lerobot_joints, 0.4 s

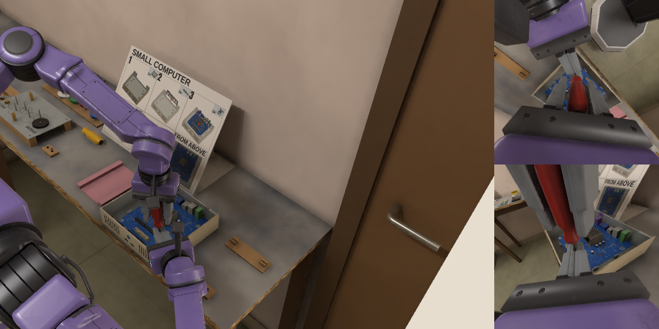R joints 14 73 129 125 136 16 -95, 415 -112 89, 40 86 -31, 91 -42 1, 4. L joints 111 -3 69 87 90 83 -86, 414 -111 154, 0 0 -100, -58 81 0, 38. Torso joints 755. Base. Camera -56 -701 974, 60 45 -66, 65 -75 8
{"right_j1.pos": 14.3, "right_j2.pos": 73.4, "right_j3.pos": 128.8, "right_j4.pos": 125.3, "right_j5.pos": 136.5, "right_j6.pos": 15.9, "right_j7.pos": -95.3, "right_grip.pos": 5, "left_j1.pos": 111.0, "left_j2.pos": -3.2, "left_j3.pos": 68.9, "left_j4.pos": 86.9, "left_j5.pos": 89.9, "left_j6.pos": 83.2, "left_j7.pos": -86.4, "left_grip.pos": 40, "t1.pos": 754.5, "forward.pos": 0.0, "left.pos": 0.0, "turn_left.pos": 0.0}

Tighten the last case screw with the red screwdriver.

{"right_j1.pos": 14.3, "right_j2.pos": 73.3, "right_j3.pos": 128.6, "right_j4.pos": 125.4, "right_j5.pos": 136.5, "right_j6.pos": 16.2, "right_j7.pos": -95.1, "right_grip.pos": 6, "left_j1.pos": 111.0, "left_j2.pos": -3.0, "left_j3.pos": 69.0, "left_j4.pos": 87.1, "left_j5.pos": 89.8, "left_j6.pos": 83.3, "left_j7.pos": -78.9, "left_grip.pos": 9, "t1.pos": 754.5, "forward.pos": 0.2, "left.pos": 0.0, "turn_left.pos": 0.0}
